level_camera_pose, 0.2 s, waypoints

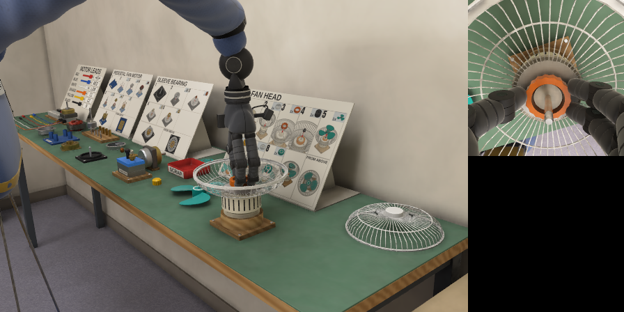R 2 360 1056, 0 100 0, 26 0 -97, 44, tips 0 -33 176, 15 33 178, -15 34 178. Base. Camera 490, -1 28 96, 100 4 0
R501590514500600500526500403044t500500500i500500500m500500500 B500500500

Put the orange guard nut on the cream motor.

R501591514500600500450500413030t500515496i500487497m500488498
